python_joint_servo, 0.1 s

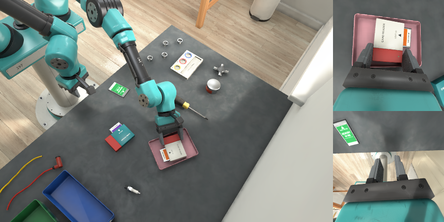R joints -21 35 111 -27 45 32, 579 -108 962, 1 0 -100, 17 -98 0, 30. L joints -11 77 43 8 19 145, 938 20 827, 63 -42 -65, -54 -84 2, 70. Camera 1104 -303 1708, -26 40 -88, 77 64 7
right.servo_j([-0.362, 0.607, 1.929, -0.477, 0.784, 0.556])
right.gripper.move(0.030)
left.servo_j([-0.192, 1.343, 0.755, 0.142, 0.333, 2.525])
left.gripper.move(0.070)

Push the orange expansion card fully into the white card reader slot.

left.gripper.move(0.085)
